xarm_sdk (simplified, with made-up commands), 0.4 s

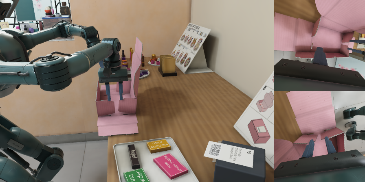R 496 -165 879, 2 0 -100, -99 12 -2, 37. L 482 61 916, 27 -40 -88, -15 -92 37, 0. Base. Camera 395 -1077 1259, 19 91 -36, 98 -22 -3
right.set_servo_cartesian([496.3, -165.3, 879.3, -178.7, 0.1, -96.9])
right.set_gripper_position(284)
left.set_servo_cartesian([481.9, 61.4, 916.3, 157.3, -18.3, -2.1])
left.set_gripper_position(0)
base.move(0.0, 0.0, 0.0)

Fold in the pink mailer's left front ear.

right.set_servo_cartesian([493.8, -168.9, 860.4, -179.9, -0.6, -97.0])
right.set_gripper_position(320)
left.set_servo_cartesian([421.7, 118.8, 888.9, 144.9, -9.6, -2.7])
left.set_gripper_position(2)
base.move(-0.1, 0.0, 0.0)
